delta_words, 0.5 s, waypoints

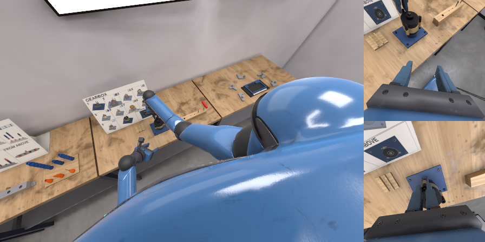R -195 770 494, 0 100 0, 96 0 29, 14. L -187 745 245, 28 76 58, 91 0 -42, 60. Base. Camera 881, 0 86 51, 100 0 0

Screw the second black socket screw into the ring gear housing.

R right 1 ccw 11 close 14 L right 0 B500500500
